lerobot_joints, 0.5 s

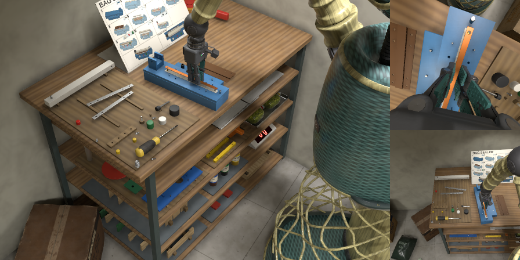R joints 150 5 -16 126 8 -25 11, 573 -366 84, 0 0 -100, 57 82 0, 11. Torso joints 578. Base. Camera 601 1130 1276, -1 -71 -70, -100 1 0
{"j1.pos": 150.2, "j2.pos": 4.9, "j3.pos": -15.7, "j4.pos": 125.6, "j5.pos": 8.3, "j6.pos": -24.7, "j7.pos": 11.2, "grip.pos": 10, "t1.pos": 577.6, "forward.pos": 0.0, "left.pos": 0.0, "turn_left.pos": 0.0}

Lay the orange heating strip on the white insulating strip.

{"j1.pos": 149.3, "j2.pos": 5.1, "j3.pos": -15.5, "j4.pos": 125.6, "j5.pos": 8.4, "j6.pos": -23.9, "j7.pos": 11.1, "grip.pos": 7, "t1.pos": 577.6, "forward.pos": 0.0, "left.pos": 0.0, "turn_left.pos": 0.0}
